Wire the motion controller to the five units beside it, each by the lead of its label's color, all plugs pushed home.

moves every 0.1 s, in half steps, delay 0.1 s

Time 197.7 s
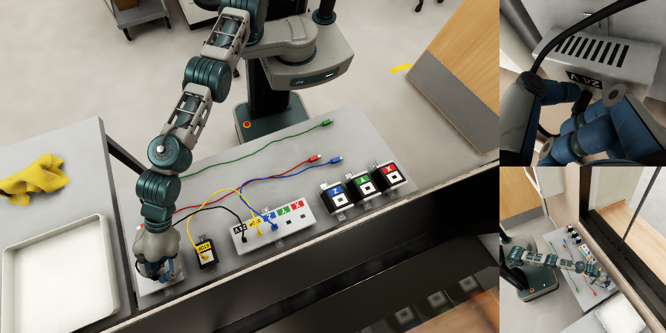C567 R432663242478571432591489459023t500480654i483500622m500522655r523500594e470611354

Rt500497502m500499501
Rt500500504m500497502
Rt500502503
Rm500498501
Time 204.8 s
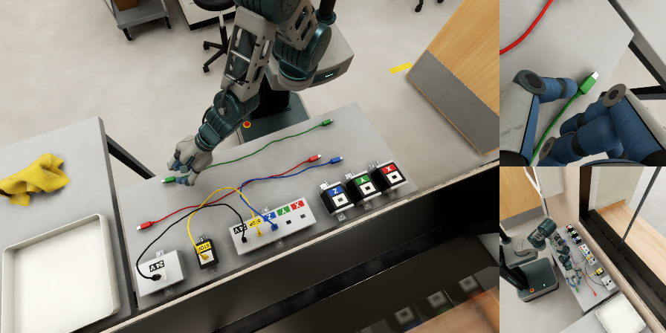C567 R437666314435572476465500594023t500478657i483500622m500520657r523500593e505556351

R473524494500516500500
R476524496500512500500
R480524496500506500500
R484518498
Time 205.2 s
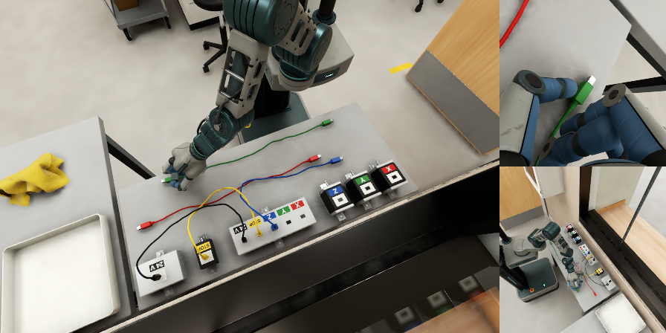C567 R431672313433572483475500597023t500478657i483500622m500520657r523500593e501562344

R490514499500502500500
R498510498
R500506500
hold
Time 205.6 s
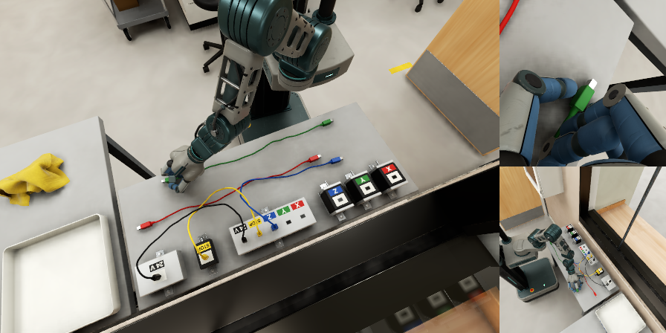C567 R429674313433572483476500597023t500478657i483500622m500520657r523500593e500564343

hold
hold
Rt500510500m500492500
Rt500519496m500485494
Rt500520494m500484493
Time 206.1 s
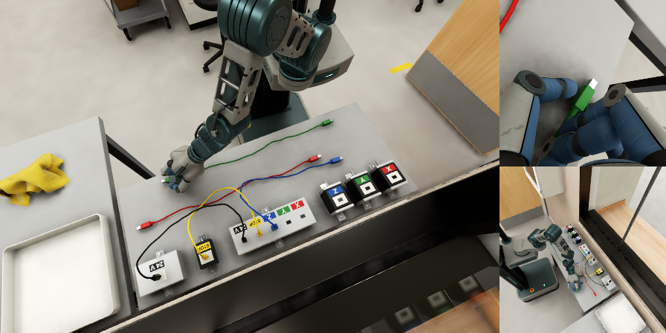C567 R429674313433572483476500597020t500480658i483500622m500519658r523500593e499564343

Rt500520491m500482490
Rt500523488
Rm500480489
Rt500520489m500478488
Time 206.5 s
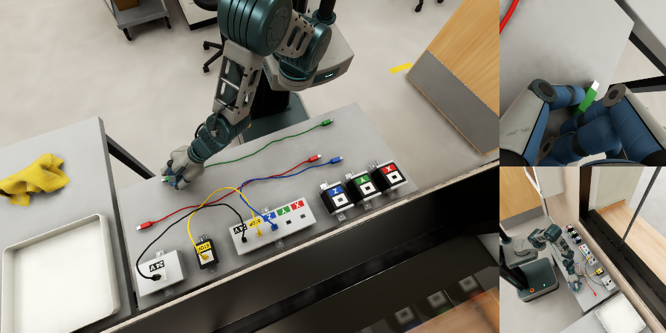C567 R429674313433572483476500597008t500492657i483500622m500519659r523500593e499564343

R500502500t500517490m500475486
hold
hold
R500496500
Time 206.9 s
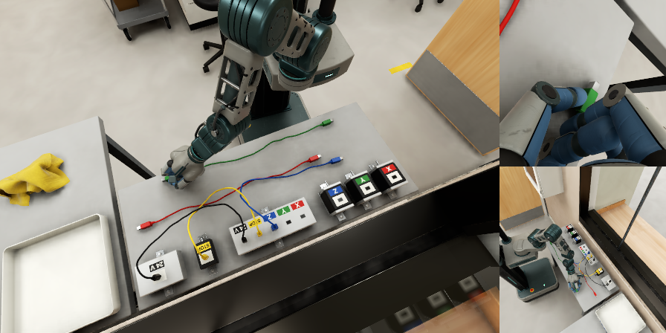C567 R429674313433572483476500597007t500493657i483500622m500520659r523500593e500564343

R500488500
R500478500
R500470500
R500466500
